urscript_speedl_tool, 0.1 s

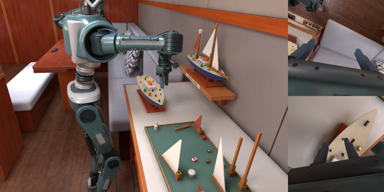R 132 473 1112, 7 100 -4, -55 0 -84, 44. L -315 269 1591, 1 100 -1, -36 1 93, 110. Base. Camera 629, 1 44 90, 100 -2 0

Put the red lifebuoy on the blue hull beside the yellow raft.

speedl(in_tool([0.243, 0.150, 0.087, -0.17, 0.14, 1.17]), a=5) # right
rq_move(153) # right
speedl(in_tool([0.000, 0.000, 0.000, 0.00, 0.00, 0.00]), a=5) # left
rq_move(0) # left
set_base([0.000, 0.000, 0.00])
